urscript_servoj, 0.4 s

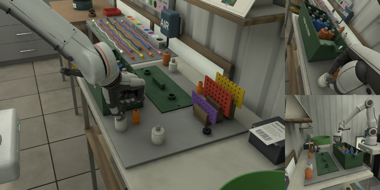R joints 23 5 127 42 56 -124, 517 -28 81, 5 5 -100, 68 73 7, 0, tips 21 50 176, 23 81 178, 9 61 102, -14 57 91, -30 55 82. Torso joints 458. Base. Camera 321 -763 612, 30 80 -52, 94 -35 0
servoj([0.3950, 0.0853, 2.2178, 0.7262, 0.9755, -2.1695])
rq_move(255)
set_thumb([0.021, 0.050, 0.176])
set_index([0.023, 0.081, 0.178])
set_middle([0.009, 0.061, 0.102])
set_ring([-0.014, 0.057, 0.091])
set_little([-0.030, 0.055, 0.082])
set_torso([0.458])
set_base([0.000, 0.000, 0.0000])

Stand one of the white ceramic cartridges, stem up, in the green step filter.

servoj([0.3924, 0.0433, 2.2033, 0.6754, 1.0120, -2.1174])
set_thumb([0.023, 0.062, 0.173])
set_index([0.024, 0.072, 0.174])
set_middle([0.009, 0.061, 0.096])
set_ring([-0.014, 0.058, 0.085])
set_little([-0.029, 0.057, 0.077])
